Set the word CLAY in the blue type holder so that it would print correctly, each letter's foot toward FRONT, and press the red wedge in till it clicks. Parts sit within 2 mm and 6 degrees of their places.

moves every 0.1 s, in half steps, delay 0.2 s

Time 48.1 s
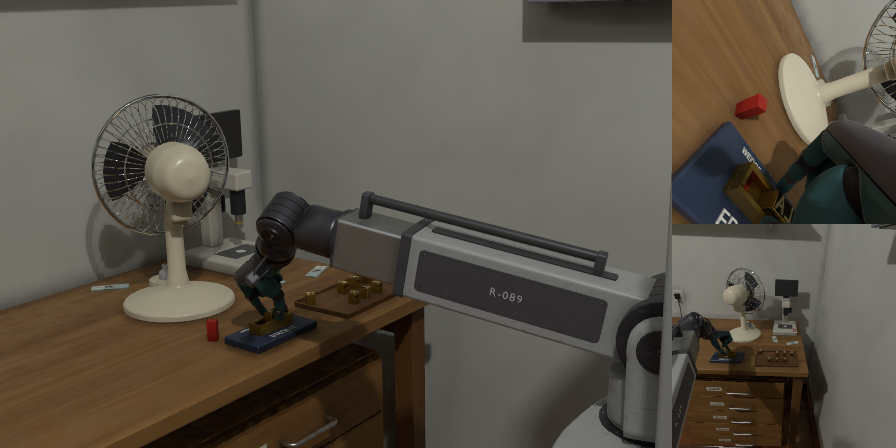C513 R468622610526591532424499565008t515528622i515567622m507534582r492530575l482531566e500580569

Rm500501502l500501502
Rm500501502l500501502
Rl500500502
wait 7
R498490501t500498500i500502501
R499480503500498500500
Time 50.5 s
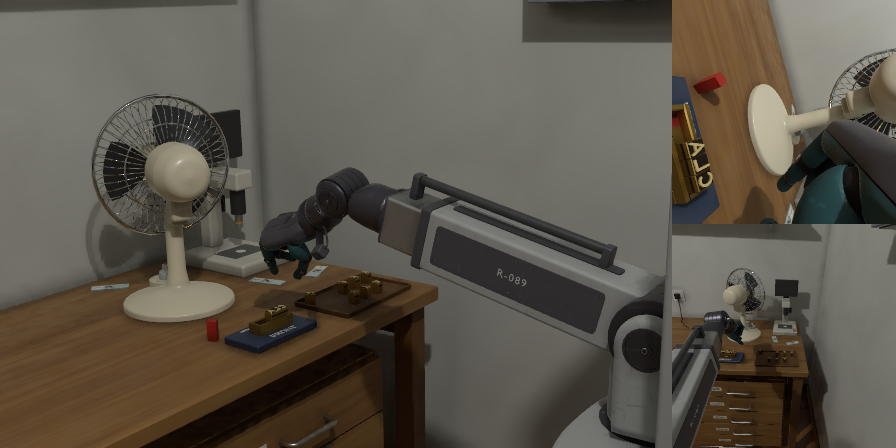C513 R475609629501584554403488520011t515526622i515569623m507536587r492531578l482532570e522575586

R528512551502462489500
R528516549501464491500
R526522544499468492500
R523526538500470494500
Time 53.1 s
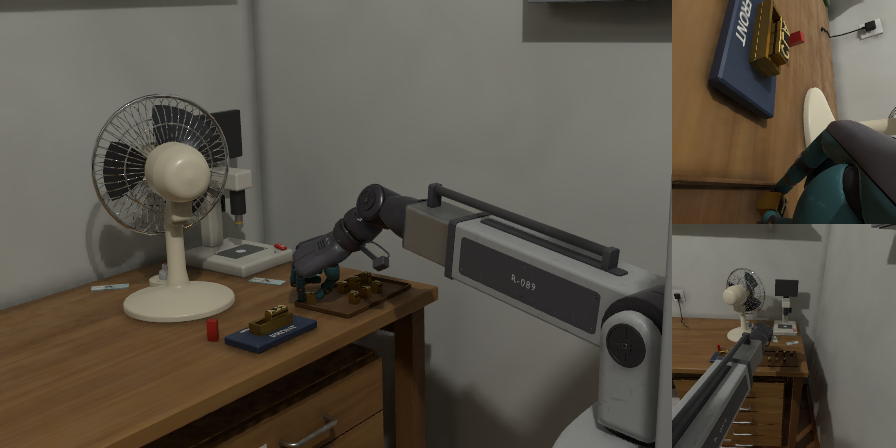C513 R484627647487585551403500474002t515534622i516565623m507537586r491531578l482532570e532586613

Rt500499500i500499500
Rt500504498i500496499m500499499r500500498l501500500
Rm500498496r501499496l501499497
Rt500505498i500496499l501499496
Rt500504499m500498496r500499496l501499496
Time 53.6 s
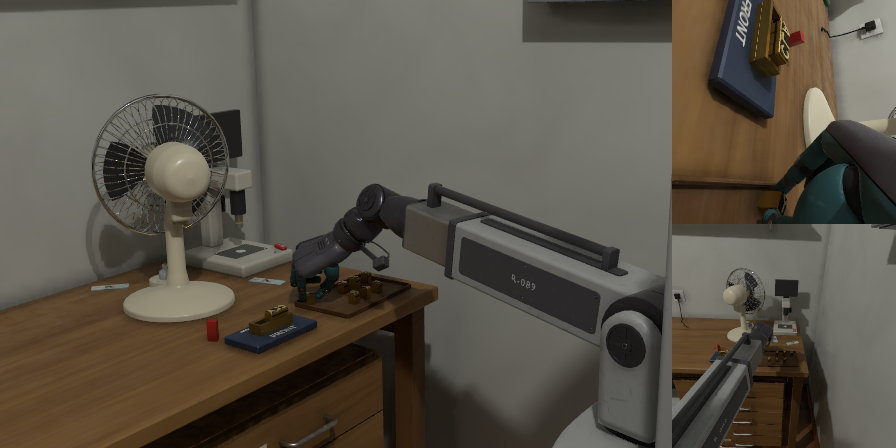C513 R484627647487585551403500474001t515534622i516563622m507536586r491531578l482532570e532586613

Rm500499496r500499496l501500497
Rm500499496r500499496l501500497
Rr500499496
R499496503
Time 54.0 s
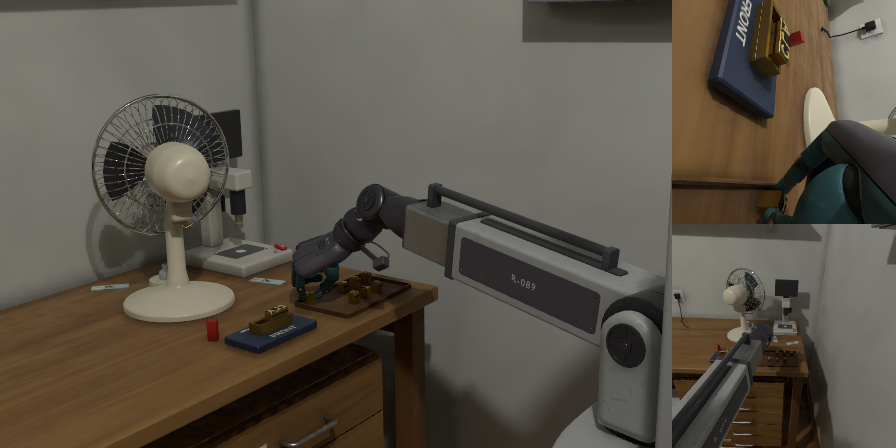C513 R484627647487585551403500474000t515535621i516563622m507534580r492530573l483531565e532586613

R499488503
R501478502
R500466500
R500466500
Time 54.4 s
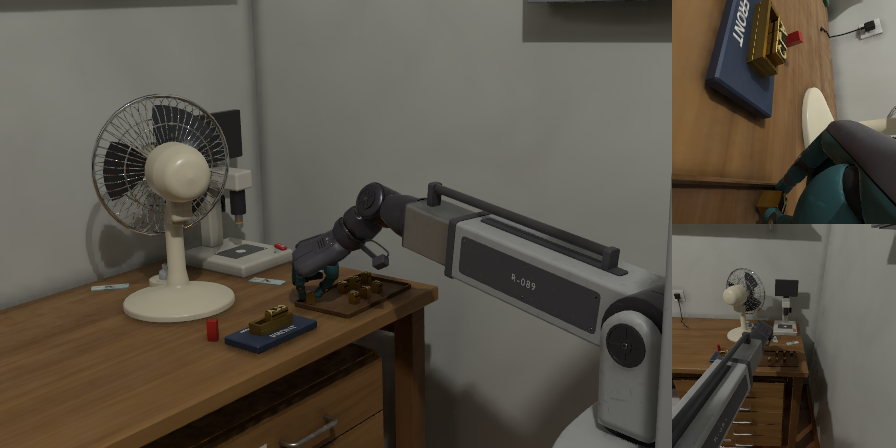C513 R484626647487585551403500474000t515535621i516563622m507534579r492529571l483531563e532584613

R498476501
R499486503
hold
hold
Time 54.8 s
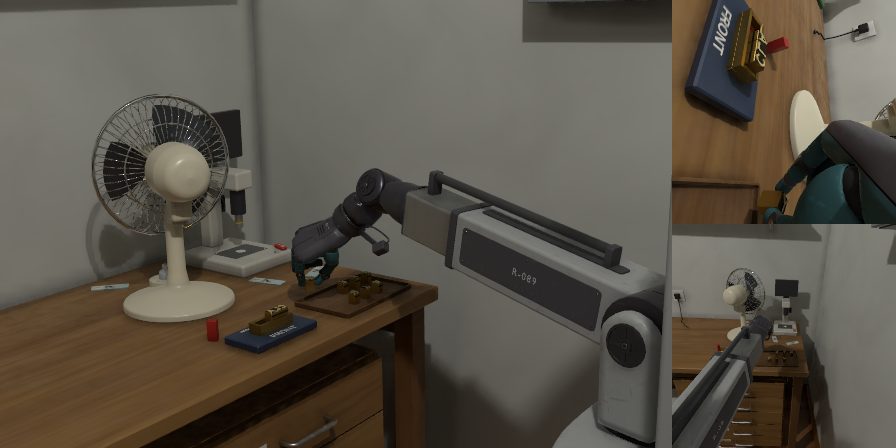C513 R484620647487585551403500474000t515535621i516563622m507534579r492529571l483531563e532580613

hold
R499492498
R496482495501502502500
R490470485501510504500
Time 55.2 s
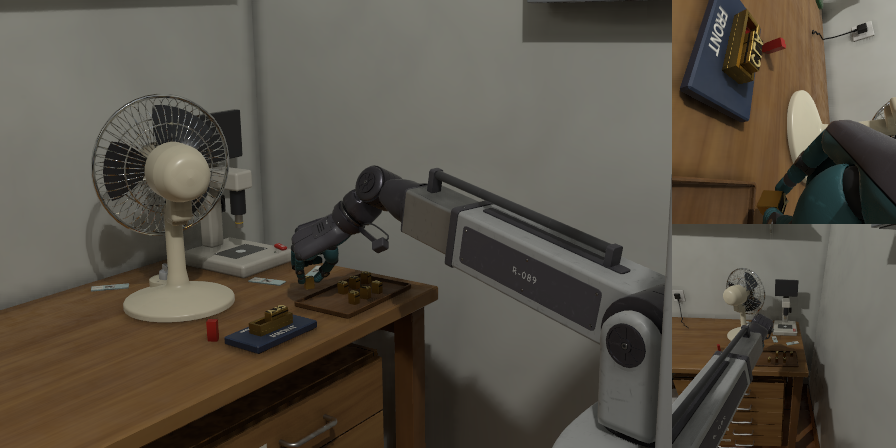C513 R484619647487585551403500474000t515535621i516563622m507534579r492529571l483531563e532579613

R481464473503518503500
R473466459503528503500
R470472450504534505500
R468478444504536505500
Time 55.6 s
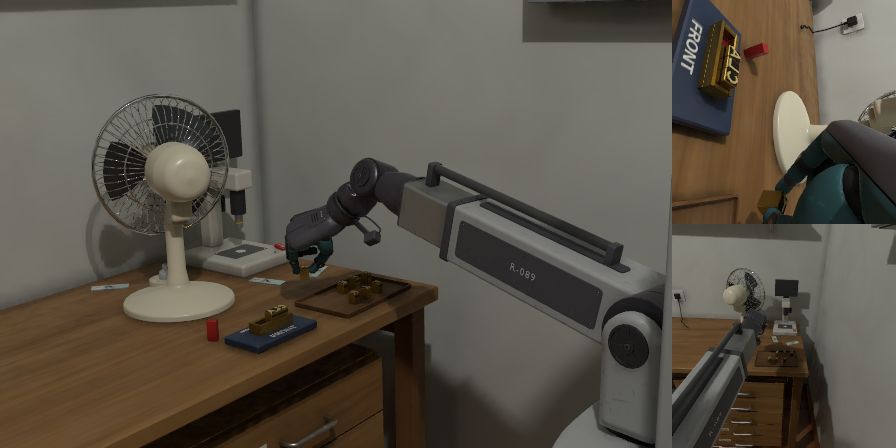C513 R480612642491584554401498487000t515535621i516563622m507534579r492529571l483531563e528575604

R467484442501536504500
R467490442501538504500
R467496442501540504500
R469502441501538504500
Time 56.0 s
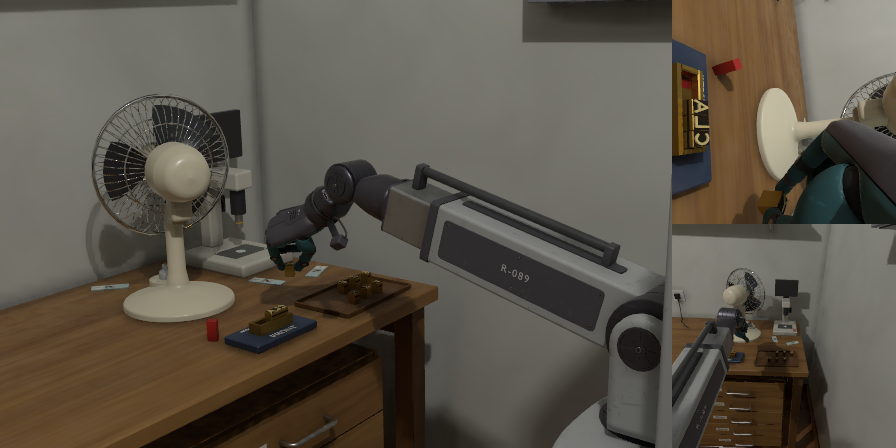C513 R474608630504582556401495514000t515535621i516563622m507534579r492529571l483531563e519573587

R471506442500538504500
R474510444499538503500
R476512445498538501500
R479518450497534499500
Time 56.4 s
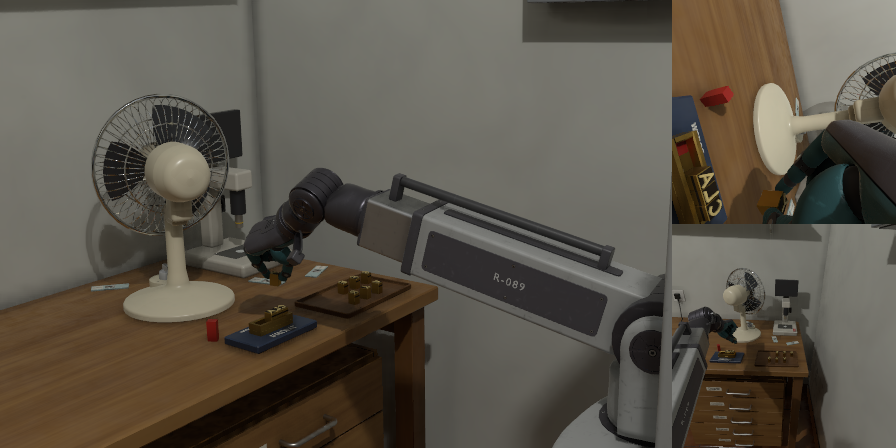C513 R469609617517583554409492541000t515535621i516563622m507534579r492529571l483531563e508574571

R482522458496528495500
R487526471495520493500
R490528480495516491500
R496524489
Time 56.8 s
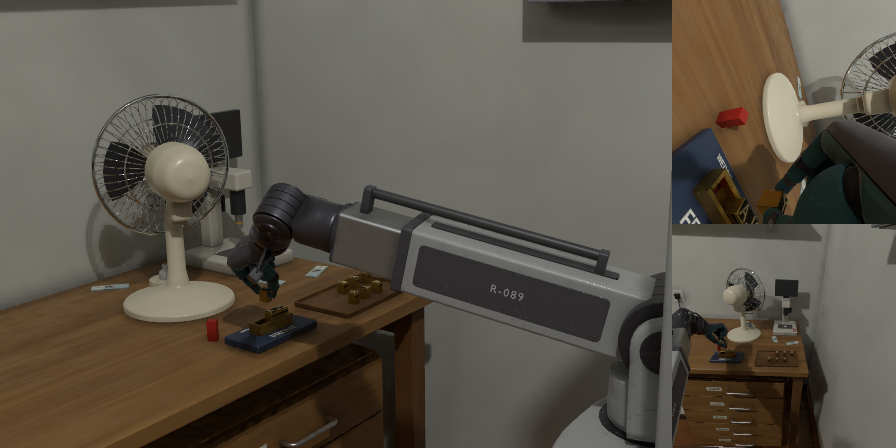C513 R466614608529583547419495559000t515535621i516563622m507534579r492529571l483531563e498577562

R498518494497504497500
R500510500
hold
hold
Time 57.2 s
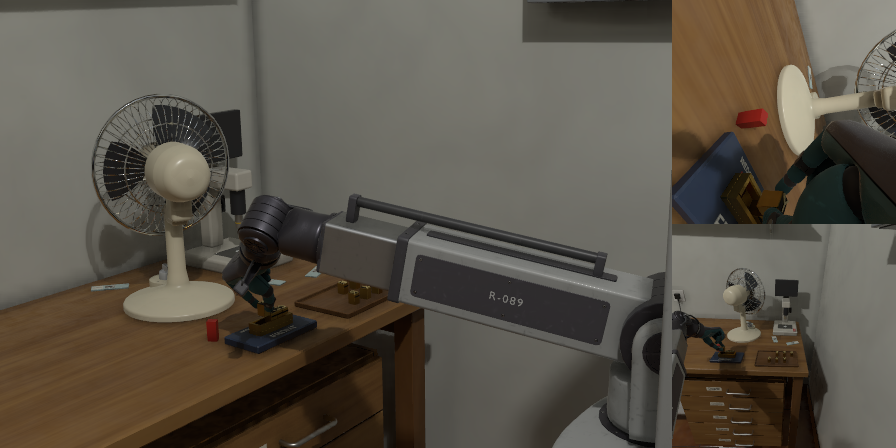C513 R465618606534583544422498563000t515535621i516563622m507534579r492529571l483531563e495579561

hold
R501504502
R501506502
R501508502
R501506502
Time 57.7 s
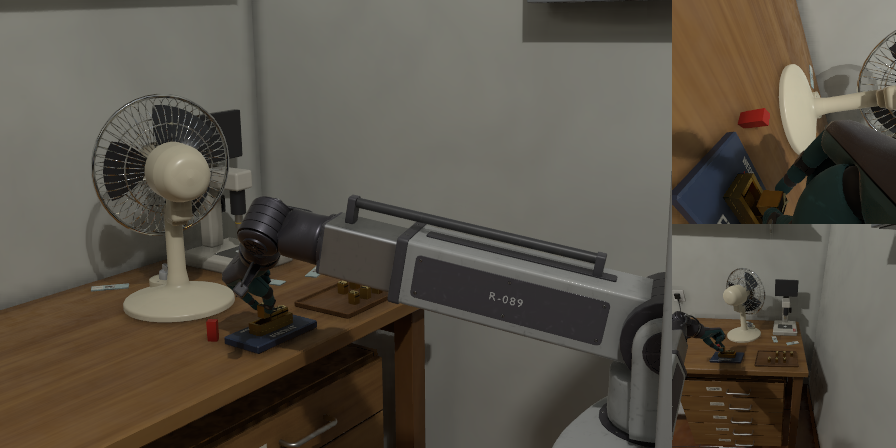C513 R465618606534583544422499563000t515535621i516563622m507534579r492529571l483531563e495580561

R501506502
R501506502
R501508502
R499508503
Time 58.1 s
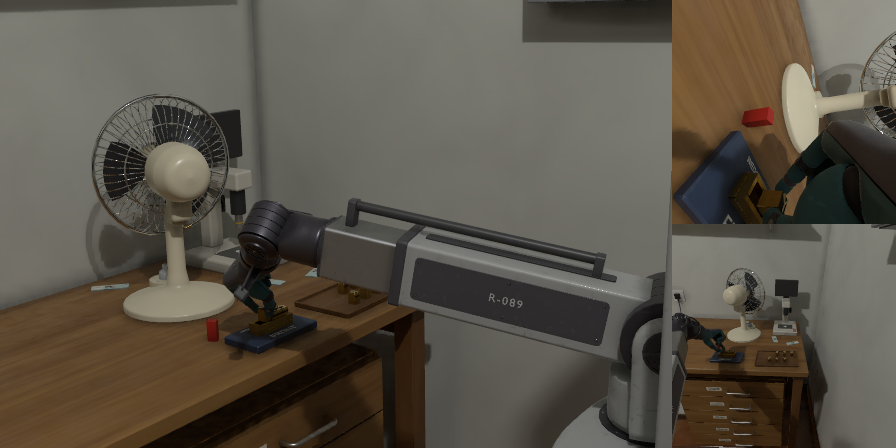C513 R465620606534583544422499563000t515535621i516563622m507534579r492529571l483531563e495581561

hold
hold
R501500502
hold
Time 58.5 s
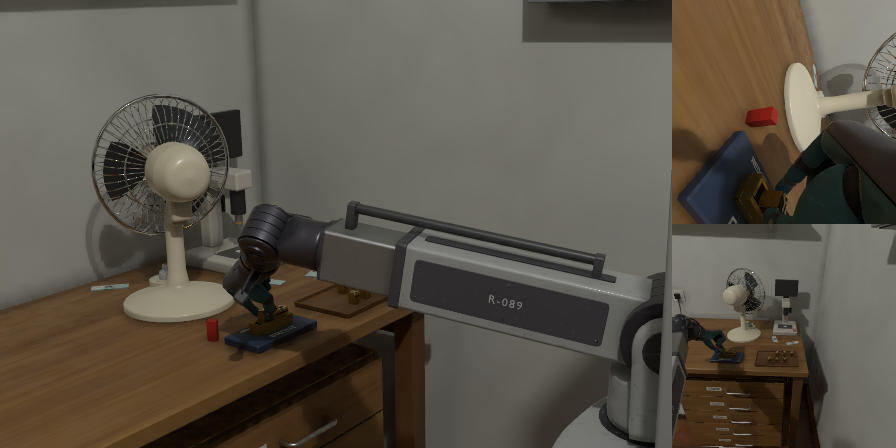C513 R465621606534583544422499563000t515535621i516563622m507534579r492529571l483531563e495582561

hold
R502504506
R505506507
R504508505
R501506504t501502500m500500499
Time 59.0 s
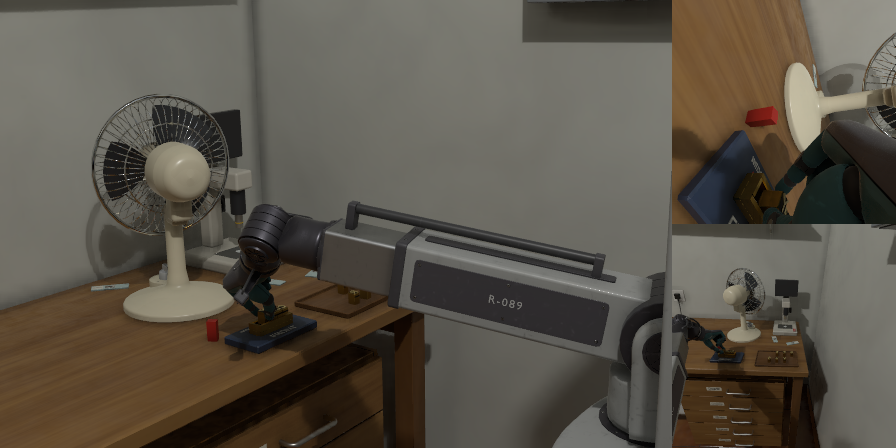C513 R465621606534583544422499563000t515535621i516563622m507534579r492529571l483531563e495582562

Rt500501500i500499500
R501502502t500499500i500501500m500500501r500500501
R501502502m500500501r500500501
Rr500500499
